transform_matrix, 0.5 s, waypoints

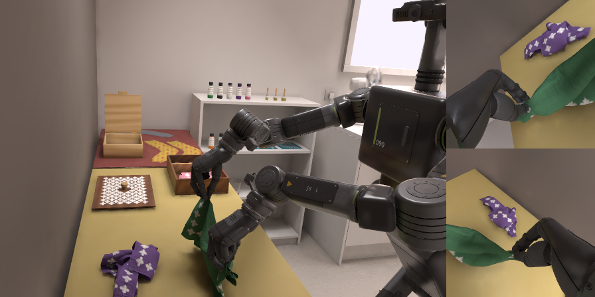R 571 -82 183, 0 0 -100, 100 1 0, 0, tips 13 39 125, 23 49 125, 6 52 126, -10 43 56, -22 42 51. L 565 111 98, 0 0 -100, -100 -7 0, 0, tips 15 -36 125, 25 -51 126, 7 -52 126, -10 -40 57, -21 -41 52. Base. Camera 784 811 587, -26 -92 -28, -97 25 7
right matrix: -0.006 1.000 0.004 0.571 1.000 0.005 0.002 -0.082 0.002 0.004 -1.000 0.183; gripper: 0.000; thumb: 0.013 0.039 0.125; index: 0.023 0.049 0.125; middle: 0.006 0.052 0.126; ring: -0.010 0.043 0.056; little: -0.022 0.042 0.051
left matrix: 0.075 -0.997 -0.005 0.565 -0.997 -0.075 0.000 0.111 0.000 0.005 -1.000 0.098; gripper: 0.000; thumb: 0.015 -0.036 0.125; index: 0.025 -0.051 0.126; middle: 0.007 -0.052 0.126; ring: -0.010 -0.040 0.057; little: -0.021 -0.041 0.052
base: 0.000 0.000 0.000

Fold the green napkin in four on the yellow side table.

right matrix: -0.005 1.000 0.004 0.571 1.000 0.005 0.002 -0.082 0.001 0.004 -1.000 0.184; thumb: 0.017 0.061 0.117; index: 0.021 0.040 0.122; middle: 0.005 0.041 0.121; ring: -0.011 0.042 0.056
left matrix: 0.013 -1.000 -0.005 0.570 -1.000 -0.013 -0.002 0.165 0.002 0.005 -1.000 0.172; thumb: 0.017 -0.058 0.117; index: 0.022 -0.041 0.122; middle: 0.006 -0.042 0.121; ring: -0.010 -0.043 0.056; little: -0.021 -0.041 0.051
